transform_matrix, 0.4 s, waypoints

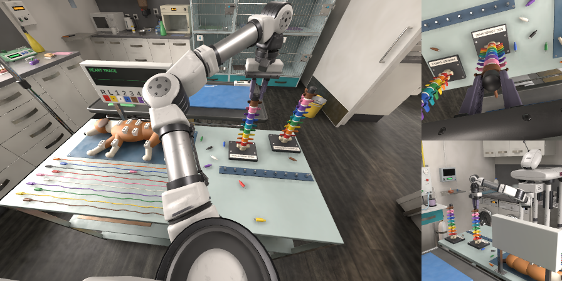R 763 -117 335, -1 0 -100, -1 100 0, 26. Base. Camera 250 8 606, 69 7 -72, 10 -100 0
matrix: -1.000 -0.009 -0.005 0.763 -0.009 1.000 -0.001 -0.117 0.005 -0.001 -1.000 0.335; gripper: 0.026
base: 0.000 0.000 0.000

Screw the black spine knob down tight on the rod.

matrix: -0.999 0.050 -0.006 0.763 0.050 0.999 0.000 -0.117 0.006 -0.001 -1.000 0.334; gripper: 0.042
